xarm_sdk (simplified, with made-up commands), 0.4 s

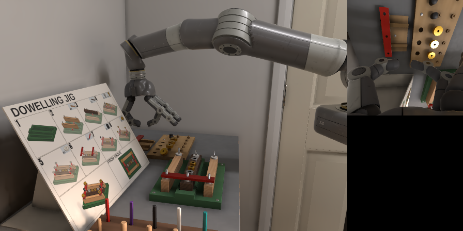R 636 -383 957, -11 5 -99, -91 41 12, 24, tips 0 -25 158, 30 125 157, 0 22 160, -30 125 157. Base. Camera 743 673 1243, -20 -95 -23, -98 20 2
arm.set_servo_cartesian([636.0, -382.7, 956.7, 173.1, 0.0, -114.1])
arm.set_gripper_position(134)
arm.move_thumb(0.0, -24.9, 157.7)
arm.move_index(30.3, 124.5, 156.8)
arm.move_middle(0.0, 22.5, 160.5)
arm.move_ring(-30.3, 124.8, 156.9)
base.move(0.0, 0.0, 0.0)

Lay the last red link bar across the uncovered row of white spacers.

arm.set_servo_cartesian([658.8, -437.6, 925.3, 174.1, 0.0, -113.6])
arm.move_thumb(0.0, -24.8, 157.8)
arm.move_index(30.3, 123.9, 157.6)
arm.move_middle(0.0, 22.6, 160.4)
arm.move_ring(-30.3, 123.9, 157.0)
